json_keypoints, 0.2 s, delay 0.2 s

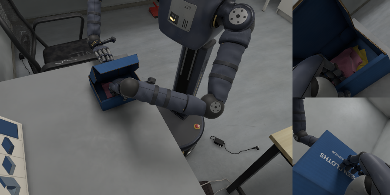R 373 -185 888, 31 82 -48, 17 45 88, 84, tips 15 -3 125, 21 96 126, 5 97 125, -13 96 121, -27 94 107. L 435 -25 853, -4 -8 -100, 36 93 -9, 15, tips 15 -30 125, 21 -60 125, 3 -61 125, -12 -60 122, -27 -61 109. Base. Camera 861 470 1633, -49 -41 -77, -69 72 6
{"right": {"points": [336.8, -283.3, 946.3, 364.7, -208.2, 842.9, 382.2, -161.2, 934.1], "thumb": [14.9, -2.6, 124.6], "index": [21.0, 96.2, 125.7], "middle": [4.7, 96.5, 125.2], "ring": [-12.8, 96.4, 121.3], "little": [-26.9, 94.0, 107.3]}, "left": {"points": [439.9, -16.2, 972.5, 441.7, -9.1, 851.4, 429.1, -41.9, 854.4], "thumb": [15.2, -30.3, 124.9], "index": [21.3, -60.1, 125.3], "middle": [3.4, -60.8, 125.0], "ring": [-12.4, -60.0, 121.7], "little": [-27.5, -61.4, 108.5]}, "base": [0.0, 0.0, 0.000]}

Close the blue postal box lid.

{"right": {"points": [337.1, -283.0, 946.1, 364.9, -208.2, 842.4, 382.5, -161.0, 933.5], "thumb": [15.0, -3.2, 124.6], "index": [21.0, 96.4, 125.5], "middle": [4.2, 96.8, 125.4], "ring": [-12.7, 96.5, 121.3], "little": [-27.6, 97.1, 105.8]}, "left": {"points": [444.5, -1.5, 973.2, 442.6, -5.9, 851.5, 429.6, -44.2, 860.1], "thumb": [15.1, -27.9, 124.0], "index": [21.3, -63.8, 125.3], "middle": [4.4, -64.4, 125.1], "ring": [-12.4, -65.1, 121.7], "little": [-27.5, -66.0, 109.0]}}
